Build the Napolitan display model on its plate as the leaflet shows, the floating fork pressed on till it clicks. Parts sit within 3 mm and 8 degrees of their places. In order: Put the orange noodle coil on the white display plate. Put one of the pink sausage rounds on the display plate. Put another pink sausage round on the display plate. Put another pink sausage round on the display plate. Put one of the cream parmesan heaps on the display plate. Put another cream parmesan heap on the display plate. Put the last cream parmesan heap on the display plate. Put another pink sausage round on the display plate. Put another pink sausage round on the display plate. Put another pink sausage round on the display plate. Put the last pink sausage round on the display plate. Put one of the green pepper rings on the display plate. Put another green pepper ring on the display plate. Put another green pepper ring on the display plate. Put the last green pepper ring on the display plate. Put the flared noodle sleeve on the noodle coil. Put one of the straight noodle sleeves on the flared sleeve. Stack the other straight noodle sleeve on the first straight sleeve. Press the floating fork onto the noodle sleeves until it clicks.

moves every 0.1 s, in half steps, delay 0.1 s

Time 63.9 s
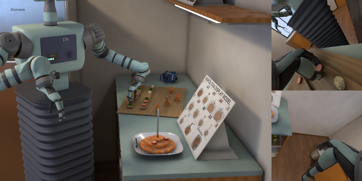C519 R421624549500600500564500423081t513490603i518589604m503590605e337602550 L492677738500600500557500582027t512481605i518441605m503441605e442607765

Lt500495500i500505500m500504500
Lt500495500i500505500m500504500
Lt500495500i500505500m500504500
Lt500499500i500499500m500504501
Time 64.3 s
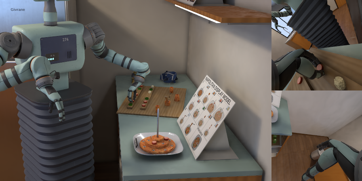C519 R421624549500600500564500423081t513490603i518589604m503590605e337602550 L492677738500600500557500582019t512477605i518446605m503445605e442607765

Li500499500m500504501
Lt500496499i500502499m501500500
Lt501492498i500506499m501501499
hold
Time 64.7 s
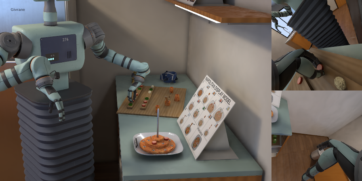C519 R421624549500600500564500423081t513490603i518589604m503590605e337602550 L492677738500600500557500582018t512477605i518446605m503447606e442607765

L500494500i500504499
L500484500t501494499
L501470493
L503458481
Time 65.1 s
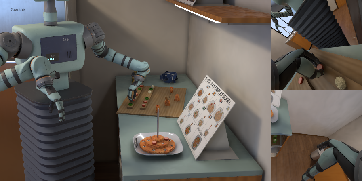C519 R421624549500600500564500423081t513490603i518589604m503590605e337602550 L492675738500600500557500582017t513476605i518446605m504447605e442606765

L510456460500504500500
L517460431500506500500
L523468410500506500500e544506494
L526476401500508500500e555516485
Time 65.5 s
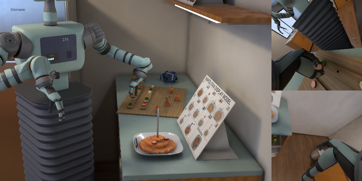C519 R421624549500600500564500423081t513490603i518589604m503590605e337602550 L495667727500600500559500581017t513476605i518446605m504447605e446602767

L524482400499508501500m500502499e561518480
L524486400497508500500t501493498e565522473
L524488400499508499500
L525488398499508499500
